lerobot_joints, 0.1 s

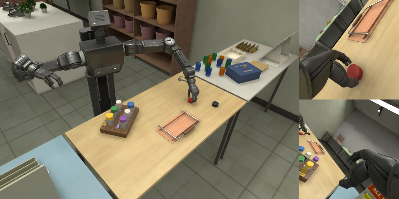R joints 139 104 -101 115 122 -65 -21, 400 -363 353, 38 32 -87, 67 55 50, 55, tips 12 6 104, 20 73 105, 5 73 105, -8 34 55, -18 33 50. L joints 89 84 -108 89 92 -33 -3, 502 496 30, 0 0 -100, -99 12 0, 48, tips 13 -9 104, 20 -70 106, 5 -70 105, -8 -34 55, -18 -33 50. Torso joints 655. Base. Camera 1409 -392 970, -68 40 -61, 49 87 2
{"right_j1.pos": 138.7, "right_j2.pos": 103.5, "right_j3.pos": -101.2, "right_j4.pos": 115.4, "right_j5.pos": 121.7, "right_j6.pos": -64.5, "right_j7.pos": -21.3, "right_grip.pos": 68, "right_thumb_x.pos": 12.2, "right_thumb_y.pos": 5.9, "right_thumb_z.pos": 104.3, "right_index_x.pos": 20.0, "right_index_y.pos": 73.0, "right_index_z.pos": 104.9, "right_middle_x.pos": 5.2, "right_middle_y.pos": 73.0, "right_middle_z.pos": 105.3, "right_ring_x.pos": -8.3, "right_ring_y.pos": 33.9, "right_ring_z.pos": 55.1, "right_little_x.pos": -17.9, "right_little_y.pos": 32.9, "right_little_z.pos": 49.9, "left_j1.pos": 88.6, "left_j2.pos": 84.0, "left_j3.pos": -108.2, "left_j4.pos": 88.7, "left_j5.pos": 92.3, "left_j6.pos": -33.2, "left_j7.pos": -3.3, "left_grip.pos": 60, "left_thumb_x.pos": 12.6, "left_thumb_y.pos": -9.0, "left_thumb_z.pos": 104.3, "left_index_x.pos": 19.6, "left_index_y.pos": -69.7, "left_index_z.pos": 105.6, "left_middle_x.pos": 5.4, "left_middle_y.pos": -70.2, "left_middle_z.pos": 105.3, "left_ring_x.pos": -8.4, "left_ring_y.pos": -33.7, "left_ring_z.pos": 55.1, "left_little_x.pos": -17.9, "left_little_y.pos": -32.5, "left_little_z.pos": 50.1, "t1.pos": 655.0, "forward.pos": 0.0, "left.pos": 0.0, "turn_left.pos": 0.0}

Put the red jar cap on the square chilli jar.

{"right_j1.pos": 138.7, "right_j2.pos": 103.5, "right_j3.pos": -101.2, "right_j4.pos": 115.4, "right_j5.pos": 121.7, "right_j6.pos": -64.5, "right_j7.pos": -21.3, "right_grip.pos": 67, "right_thumb_x.pos": 12.4, "right_thumb_y.pos": 6.1, "right_thumb_z.pos": 104.4, "right_index_x.pos": 20.0, "right_index_y.pos": 73.2, "right_index_z.pos": 104.9, "right_middle_x.pos": 5.4, "right_middle_y.pos": 73.7, "right_middle_z.pos": 105.4, "right_ring_x.pos": -8.3, "right_ring_y.pos": 33.8, "right_ring_z.pos": 54.5, "right_little_x.pos": -17.9, "right_little_y.pos": 33.0, "right_little_z.pos": 49.7, "left_j1.pos": 87.5, "left_j2.pos": 83.6, "left_j3.pos": -108.7, "left_j4.pos": 88.2, "left_j5.pos": 92.5, "left_j6.pos": -31.7, "left_j7.pos": -3.4, "left_grip.pos": 54, "left_thumb_x.pos": 13.1, "left_thumb_y.pos": -16.0, "left_thumb_z.pos": 103.8, "left_index_x.pos": 20.1, "left_index_y.pos": -67.6, "left_index_z.pos": 105.5, "left_middle_x.pos": 5.4, "left_middle_y.pos": -66.5, "left_middle_z.pos": 105.3, "left_ring_x.pos": -8.4, "left_ring_y.pos": -33.6, "left_ring_z.pos": 54.7, "left_little_x.pos": -17.7, "left_little_y.pos": -32.5, "left_little_z.pos": 50.2, "t1.pos": 655.0, "forward.pos": 0.0, "left.pos": 0.0, "turn_left.pos": 0.0}
